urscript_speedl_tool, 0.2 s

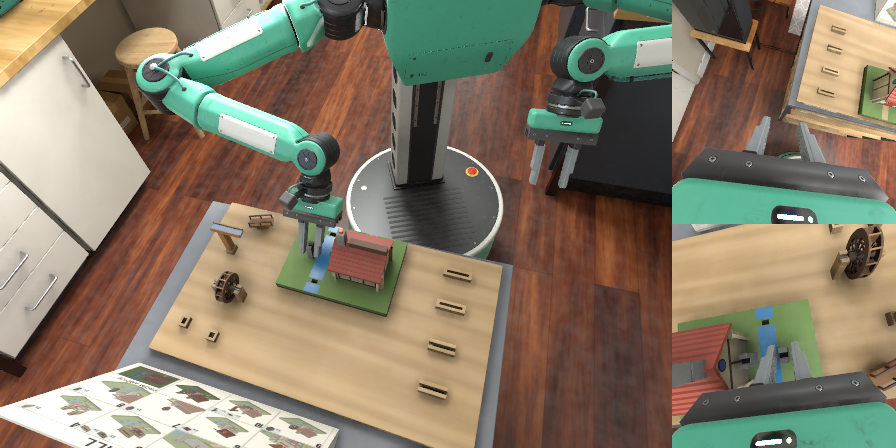R -128 789 486, -17 87 -47, -95 0 33, 22. L 333 662 533, -13 85 -52, -97 0 23, 40. Camera 848, -8 82 57, 100 9 0

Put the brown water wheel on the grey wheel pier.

speedl(in_tool([0.027, 0.001, -0.046, 0.00, 0.00, 0.00]), a=5) # right
rq_move(205) # right
speedl(in_tool([0.000, 0.000, 0.000, 0.00, 0.00, 0.00]), a=5) # left
rq_move(162) # left
